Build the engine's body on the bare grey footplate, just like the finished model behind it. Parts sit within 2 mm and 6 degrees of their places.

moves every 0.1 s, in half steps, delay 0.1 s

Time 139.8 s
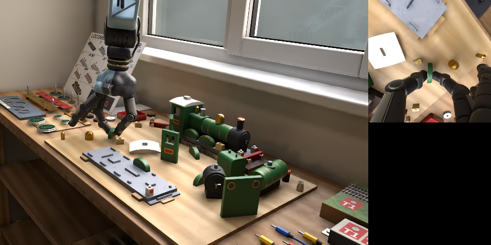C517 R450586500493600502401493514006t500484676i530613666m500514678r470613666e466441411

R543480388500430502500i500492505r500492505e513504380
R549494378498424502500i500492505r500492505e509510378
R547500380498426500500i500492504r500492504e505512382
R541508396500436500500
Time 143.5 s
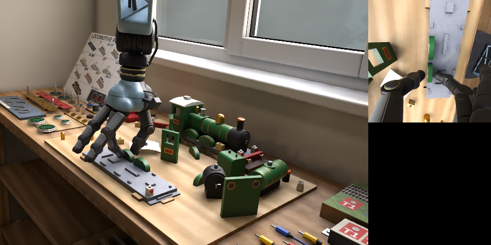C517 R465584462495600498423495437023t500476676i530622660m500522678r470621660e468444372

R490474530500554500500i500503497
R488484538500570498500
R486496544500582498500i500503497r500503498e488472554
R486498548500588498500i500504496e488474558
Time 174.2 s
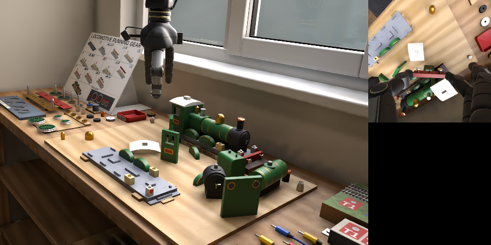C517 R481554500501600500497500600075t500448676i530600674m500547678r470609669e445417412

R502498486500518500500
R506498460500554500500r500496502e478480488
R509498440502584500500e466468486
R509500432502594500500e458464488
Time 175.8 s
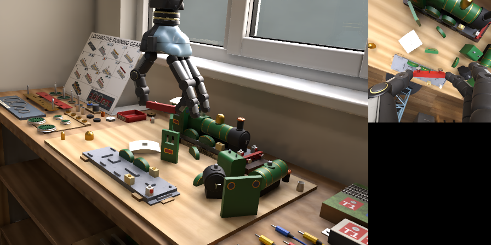C517 R487554454500600499581499441075t500448676i530600674m500547678r470600674e421400408

R509500434500594500500
R509504432500594500500
R509514434498594500500
R509532434498594500500
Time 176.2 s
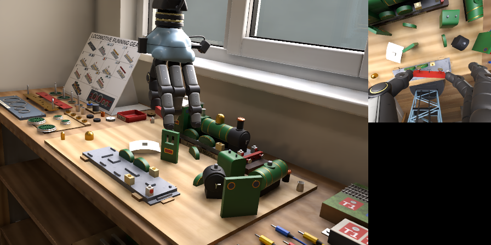C517 R489554441499600500527500404075t500448676i530600674m500547678r470600674e418398408

R509554434498592500500
R511574434500592500500e546528510
R511586436500590500500e558536512
R509592440500584500500e564542517
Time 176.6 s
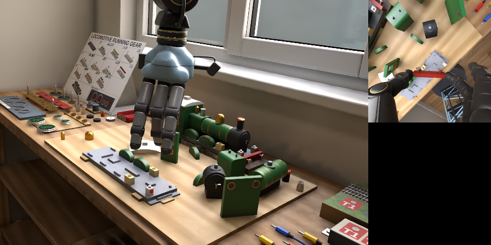C517 R491566428499600500463500407075t500448676i530600674m500547678r470600674e427403411

R506586452498568498500e560542519
R504574466498548498500
R504552478498528498500
R502530490500512500500
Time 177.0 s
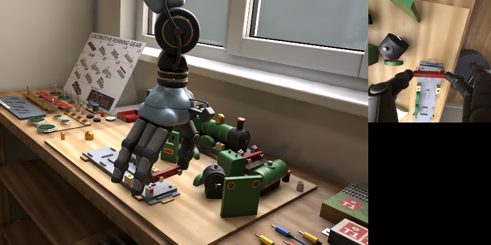C517 R492581419499600500429500430075t500448676i530600674m500547678r470600674e436410413

R500512498
R500504500500500500500
hold
hold
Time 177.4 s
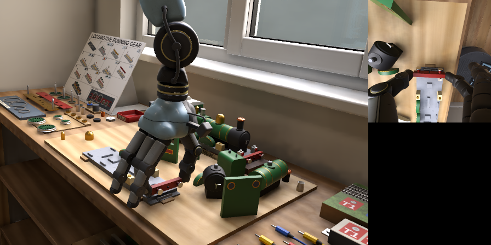C517 R492585418499600500425499434075t500448676i530600674m500547678r470600674e439412413

hold
R498506498500500498500
R498512496500500496500
R498516496
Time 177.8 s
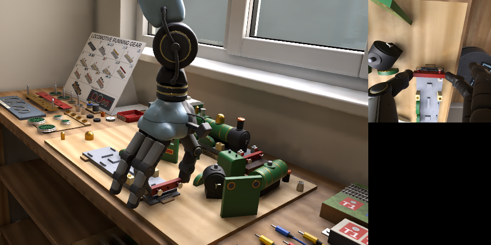C517 R492586418500600500425500434075t500448676i530600674m500547678r470600674e439413413

R500516496498500498500
R498514498
R500510500
hold
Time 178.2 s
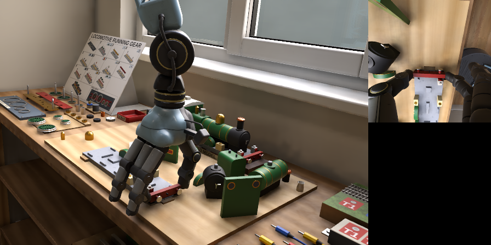C517 R492589417501600500425500434075t500448676i530600674m500547678r470600674e441414414

hold
R500500500
hold
hold
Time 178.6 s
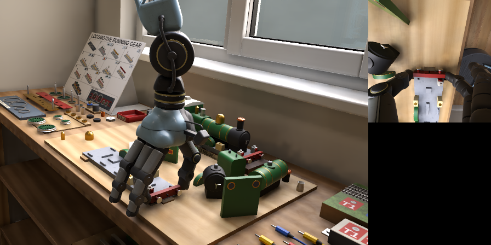C517 R492589417501600500425500434075t500448676i530600674m500547678r470600674e441415414

R500502500t500503500m500496500
R500504500t500501500m500499500
Rt500499500m500501500
hold
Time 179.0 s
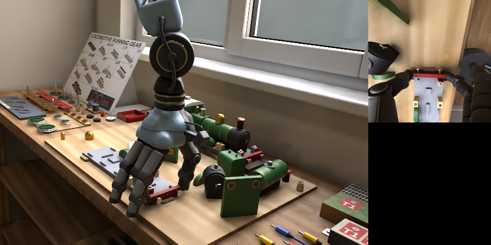C517 R492590417501600500425500434077t500448676i530600674m500548678r470600674e442415415

Rt500498500m500501500
Rm500501500
Rt500494500i500502499m500505500r500502499
Rt500494500i500513492m500507500r500513492
Ri500516490r500516490
Rt500498500i500516489r500516489
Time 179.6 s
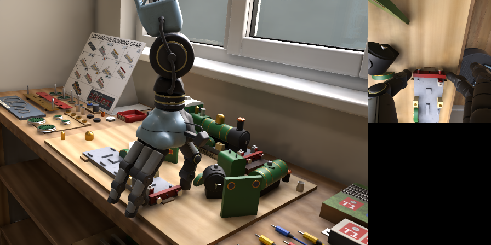C517 R492590417501600500425500434090t500442676i530609668m500555678r470610668e442415415

Ri500512491r500513490
R498496500t500497500i500509493m500504500r500509493
R498492502t500496500i500506495m500505500r500506495
R498476512500496500500i500504497
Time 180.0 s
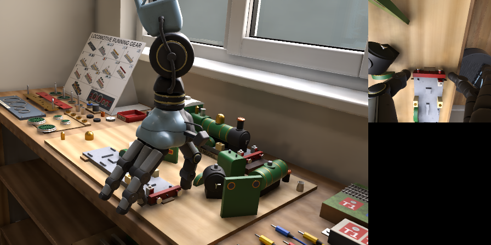C517 R492589417501600500425500434095t500440676i530622659m500558678r470624658e441414415

R498456528500492500500r500501499
R494436550500488500500
R489424574500484500500
R489422594500478500500e434462525
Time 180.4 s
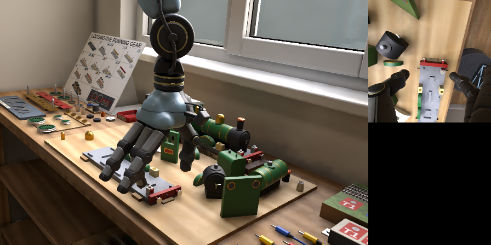C517 R491578426501600500430501428099t500438676i530624657m500560678r470625657e431408418

R489426604498476502500e440470525
R489444596498478502500e456482526
R491466580500482502500
R494484554500486500500
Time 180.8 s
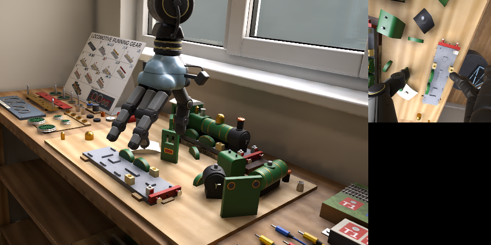C517 R489567443501600499441499419099t500438676i530624657m500560678r470625657e423404422

R496496530
R498500512500496500500
R500500504
hold
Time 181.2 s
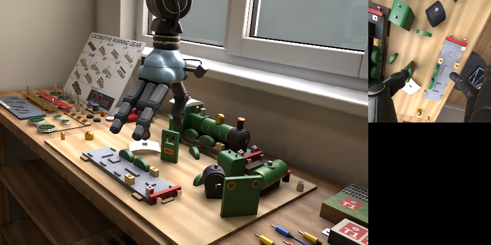C517 R488565449501600498445499416099t500438676i530624657m500560678r470625657e421404425

hold
Rt500499500
Rt500495501i500496504m500505501r500495504
Rt500488503i500485512m500511502r500485512
Rt500479502i500474517m500523501r500475517
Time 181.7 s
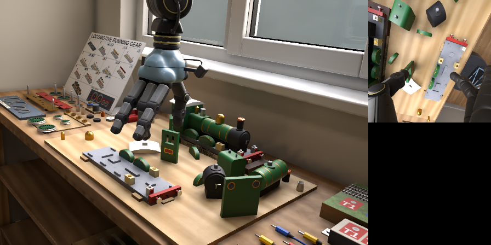C517 R488565449501600499445499416104t500435676i530623659m500563679r470622659e421404425

Rt500475499i500473516m500524499r500473516
Rt500483499i500481510r500479511
Ri500489505m500508499
Rt500494498m500503499r500495502
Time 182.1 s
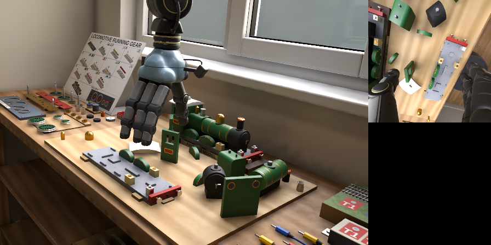C517 R488565449501600499445499416152t500411677i530595677m500589678r470594677e421404425

Rt500497499
Rt500499499i500497501m500498500r500497501
R500498500t500504499i500495500m500495500r500495500
R500496502i500495500m500495500r500495500
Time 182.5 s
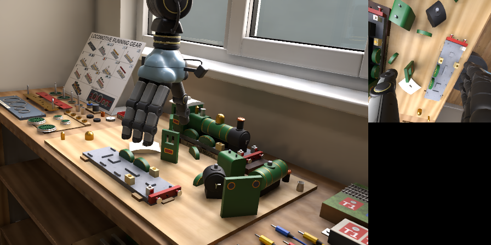C517 R488565449501600499445499416152t500410676i530588679m500588678r470588678e421404425

R500490504t500504500i500496500m500496500r500496500
R498486508500498500500t500504500i500496500m500496500r500496500
R498480516500496500500i500496500m500496500r500496500
R498476524500494500500t500505500i500495500m500495500r500495500
